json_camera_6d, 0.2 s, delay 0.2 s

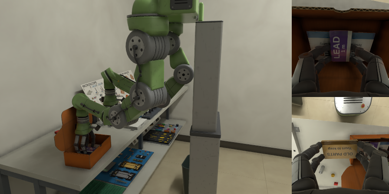R -194 131 1305, 2 97 25, -28 24 -93, 88, tips 19 -53 147, 18 51 147, -18 50 147, -18 -53 146. L -313 269 1197, 2 97 25, -28 25 -93, 50, tips 19 33 146, 18 -33 146, -18 -32 146, -18 33 146. Base. Camera 596, -2 -97 -25
{"right": {"position": [-0.194, 0.131, 1.305], "rotation": [0.960, 0.054, -0.273, -0.278, 0.243, -0.929], "gripper": 0.088, "thumb": [0.019, -0.053, 0.147], "index": [0.018, 0.051, 0.147], "middle": [-0.018, 0.050, 0.147], "ring": [-0.018, -0.053, 0.146]}, "left": {"position": [-0.313, 0.269, 1.197], "rotation": [0.960, 0.057, -0.276, -0.281, 0.248, -0.927], "gripper": 0.050, "thumb": [0.019, 0.033, 0.146], "index": [0.018, -0.033, 0.146], "middle": [-0.018, -0.032, 0.146], "ring": [-0.018, 0.033, 0.146]}, "base": [0.000, 0.000, 0.000]}

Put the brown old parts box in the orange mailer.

{"right": {"position": [-0.194, 0.130, 1.305], "rotation": [0.960, 0.054, -0.273, -0.278, 0.243, -0.929], "gripper": 0.073, "thumb": [0.019, -0.043, 0.148], "index": [0.018, 0.031, 0.146], "middle": [-0.018, 0.030, 0.146], "ring": [-0.018, -0.029, 0.146]}, "left": {"position": [-0.312, 0.271, 1.197], "rotation": [0.959, 0.055, -0.277, -0.281, 0.245, -0.928], "gripper": 0.062, "thumb": [0.018, 0.038, 0.146], "index": [0.018, -0.040, 0.147], "middle": [-0.018, -0.041, 0.147], "ring": [-0.018, 0.041, 0.147]}, "base": [0.000, 0.000, 0.000]}
